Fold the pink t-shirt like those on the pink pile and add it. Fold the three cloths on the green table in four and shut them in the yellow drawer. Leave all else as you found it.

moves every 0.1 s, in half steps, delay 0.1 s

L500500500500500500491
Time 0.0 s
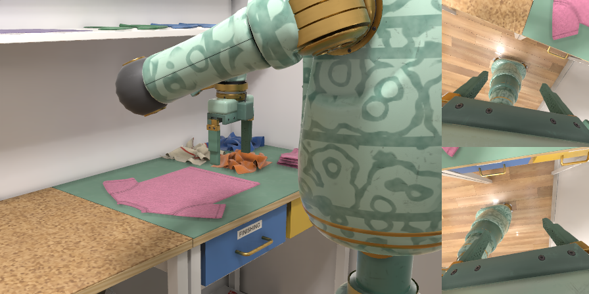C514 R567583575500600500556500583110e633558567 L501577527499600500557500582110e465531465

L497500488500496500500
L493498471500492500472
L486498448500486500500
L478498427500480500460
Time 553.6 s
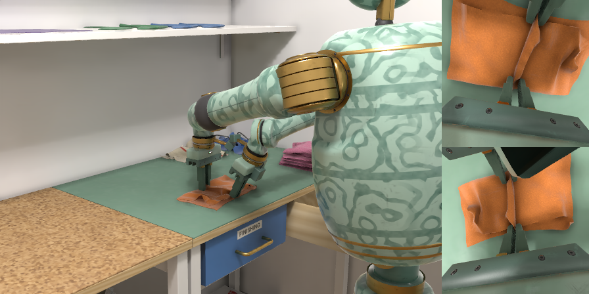C514 R507629613464590526557499582002e588563634 L485629631500600500440500420005e492558561

R500506500
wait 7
R502504500
hold
R500506500
hold
hold
hold
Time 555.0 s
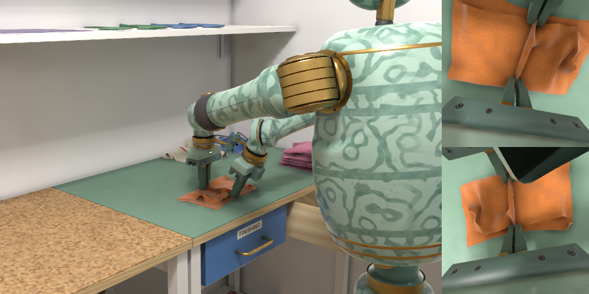C514 R507629613464590526557499582002e588563634 L485629631500600500440500420005e492558561

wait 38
R502498500 L500500498
R502492500 L500492498
R500482500 L500482500
R500472498 L500474500
R502470500 L500470500
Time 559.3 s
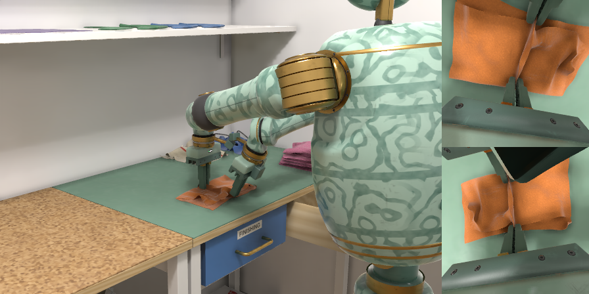C514 R507626613464590525557499582002e588561635 L485627631500600500440500420004e491557560

R502470500 L500470500
R502472500 L500472500
R500472500 L500472500
R500476500 L500476500
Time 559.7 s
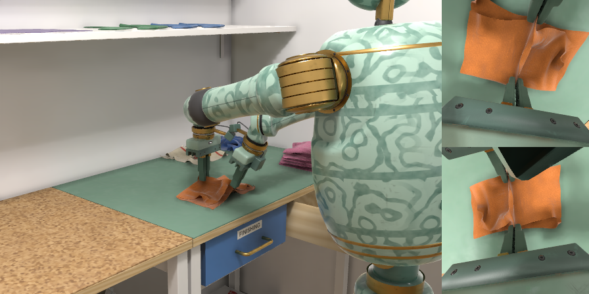C514 R507620613464590525557499582002e588558636 L485620631500600500440500420004e489554559

R501484498 L500484500
R501492498 L500492498
R500496500
hold
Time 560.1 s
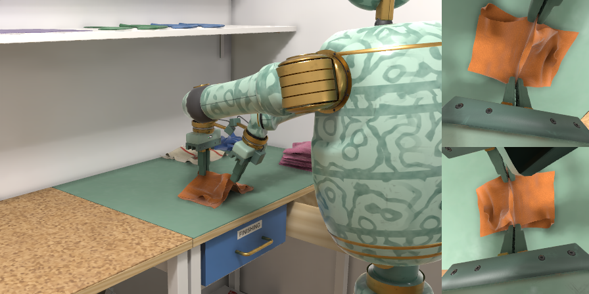C514 R507617613464590525557499582002e588557636 L485617631500600500440500420004e488553559

hold
R502492500 L500492500
R502486500 L502484500
R502478500498502500500 L502476500
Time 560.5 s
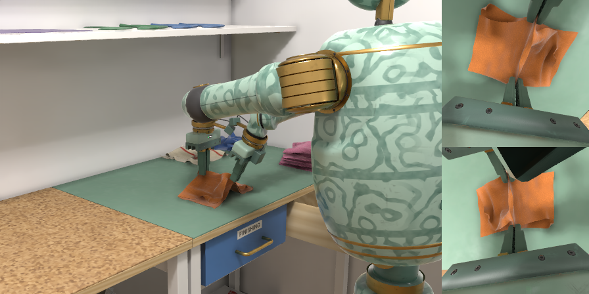C514 R507616613464590526557499582002e588556637 L485616631500600500440500420004e487552559

R501472498 L502470500
R501468498498504500500 L501468498
R500468500 L501468498
R500468500500502498500 L501466498
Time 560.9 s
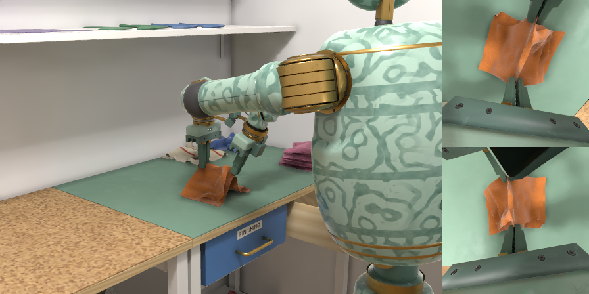C514 R508610613464590525559501581002e588552638 L485610631500600500440500420004e486549558

R502468500500502498500 L501466498
R502468500 L501468498
R502468501 L501468498500498500500
R503466503498496499500 L503468497500494500500
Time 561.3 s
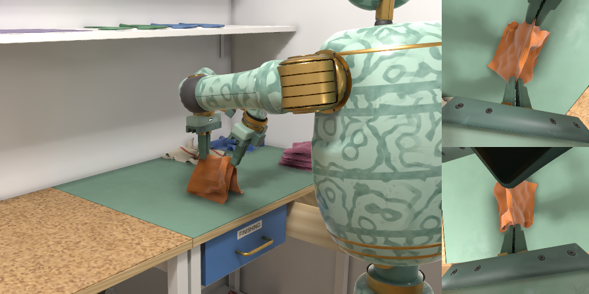C514 R508603613465590525559500580002e587548639 L485603630500600500440500420004e484546558

R505468503497492497500 L503468497500492500500
R507468502500490498500 L503468497500492500500
R509468502500490498500 L505468495500490500500e494476499
R511470504500492498500 L503470495500490500500e493474498
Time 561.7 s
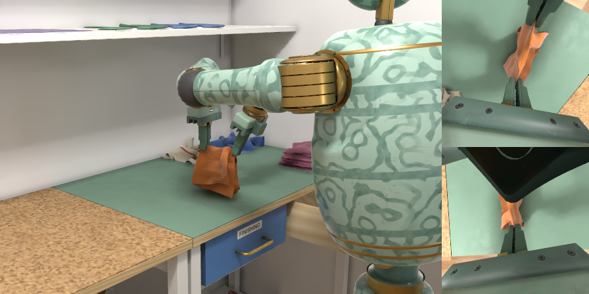C514 R509596614465591522555500584002e589544641 L486596630500600500445500417004e483541557

R511472504500492498500 L503470495500490500500
R509478504500492498500 L505476495498492500500
R507482502498494499500 L503484495
R504490501 L501492498500498500500
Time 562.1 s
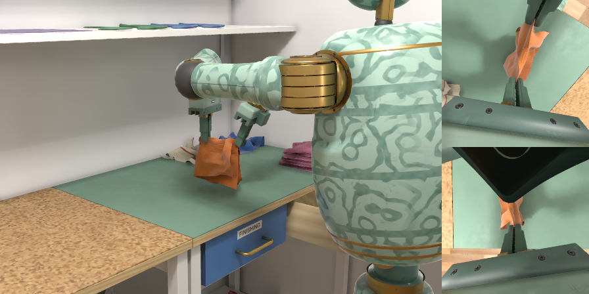C514 R511591615465592519549500587002e591541642 L487591629499600500451500413004e482538557

hold
hold
L502498500
hold
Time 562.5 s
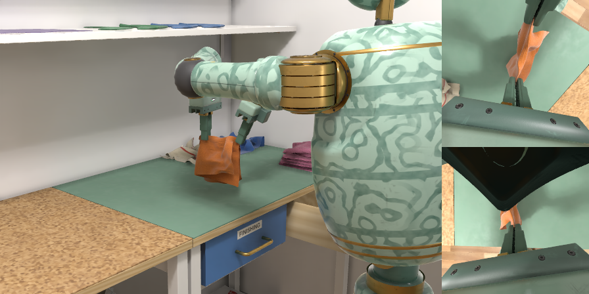C514 R511590615465592519549501587002e592541642 L487590629500600500451500413004e482538557

hold
hold
hold
hold
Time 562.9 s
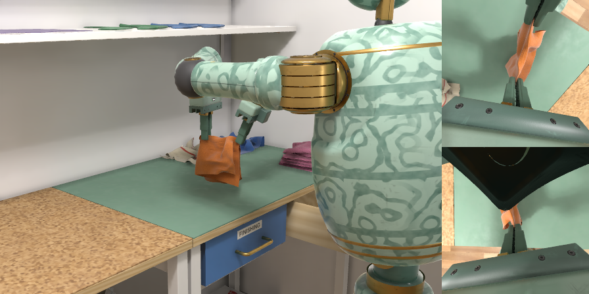C514 R511590615465592519549501587002e592541642 L487590629500600500451500413004e482538557

hold
hold
hold
hold
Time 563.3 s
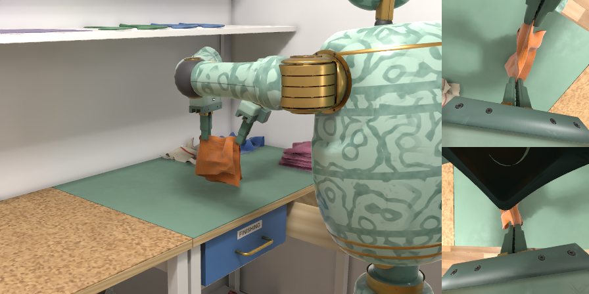C514 R511590615465592519549501587002e592541642 L487590629500600500451500413004e482538557

hold
hold
hold
hold
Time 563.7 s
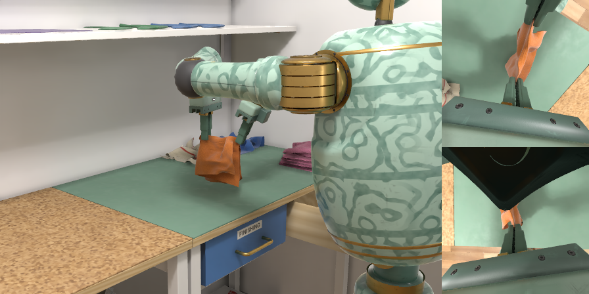C514 R511590615465592519549501587002e592541642 L487590629500600500451500413004e482538557

hold
hold
R505498503502494500500 L501498498500494500500
R508498506501488498500 L503496495500488500500
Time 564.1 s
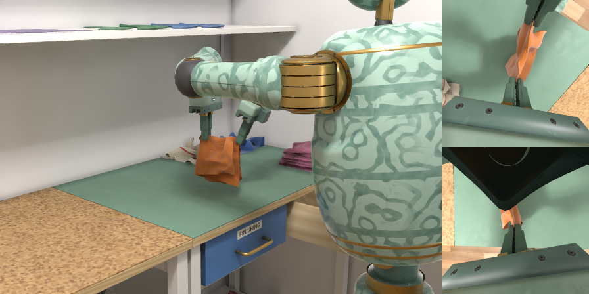C514 R511590615465592519549501587002e592541643 L487590629500600500452500412004e482538557

R513496509499482496500 L504496491500482500500
R515494511499476496500 L505496488500476498500
R517496512499474496500 L507494488500474498500
R517496512499474496500 L510494489500474500500
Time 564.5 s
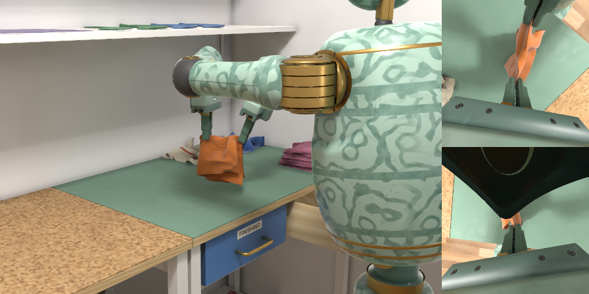C514 R514589618465593513535500594002e597542645 L488590627500600500466500406004e480536555

R515496513499474496500 L512496489500474500500
R515498513499474496500 L512496489500474500500
R515498513500474498500 L512496489500476500500
R515498511500474498500 L514498489500474500500
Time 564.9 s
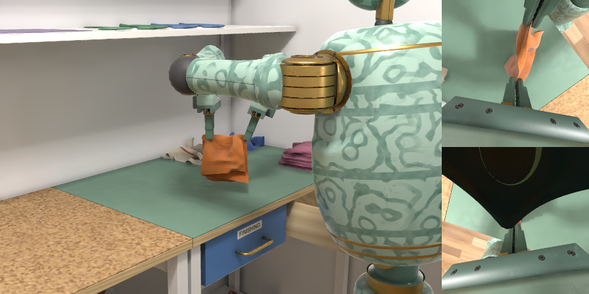C514 R517589620466594507518499598002e601543647 L490589625500600500482500402004e478535553

R515500511501474498500 L516498488500474500500
R515500511501474498500 L516498488500474498500
R515498511501474498500 L516498488500474498500
R515498511500474498500 L520498487498474500500
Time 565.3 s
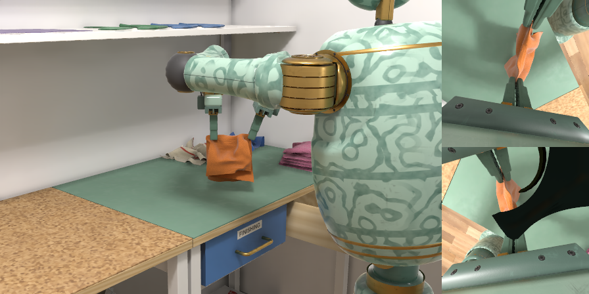C514 R520589623467594500496499600002e606545649 L493589623501600500504500400004e477533551

R515500513500474498500 L520500487498474500500
R517500510501474498500 L521500487500476500500
R515500511501474498500 L521498487500476500500
R514498509500474498500 L521498485500474500500
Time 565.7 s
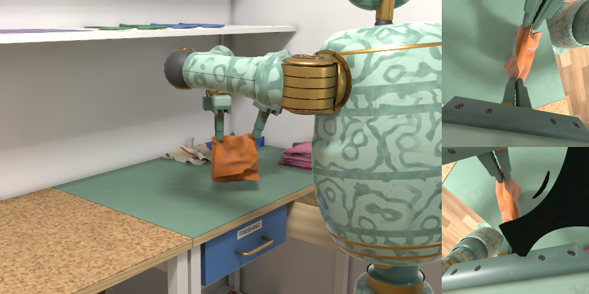C514 R524589626469595493476499597002e610546649 L497589620500600500523500403004e476531550

R514498509500474498500 L521498485500474500500
R513500511501474498500 L521498485500474498500
R513500511501474498500 L523498484498474499500
R513498509500476498500 L523498486498474500500
